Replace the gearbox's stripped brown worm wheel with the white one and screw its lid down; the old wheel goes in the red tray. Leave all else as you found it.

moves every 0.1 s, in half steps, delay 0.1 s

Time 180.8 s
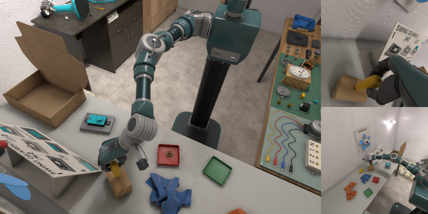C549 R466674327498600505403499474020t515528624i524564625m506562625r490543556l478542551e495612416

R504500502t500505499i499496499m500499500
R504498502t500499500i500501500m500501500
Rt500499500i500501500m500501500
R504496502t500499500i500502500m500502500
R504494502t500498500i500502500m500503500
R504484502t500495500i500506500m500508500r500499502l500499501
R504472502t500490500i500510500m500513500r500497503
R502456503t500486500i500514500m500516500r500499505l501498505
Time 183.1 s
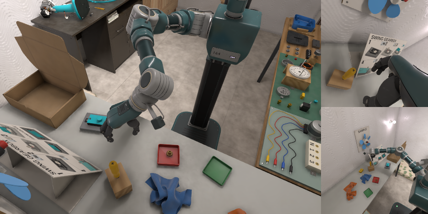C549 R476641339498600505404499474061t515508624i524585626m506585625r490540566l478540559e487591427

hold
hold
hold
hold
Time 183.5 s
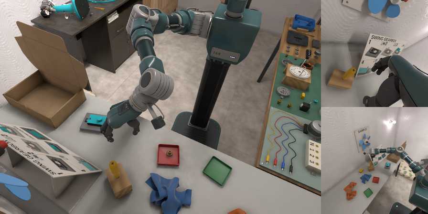C549 R476641339498600505404499474061t515508624i524585626m506585625r490540566l478540559e487591427

done
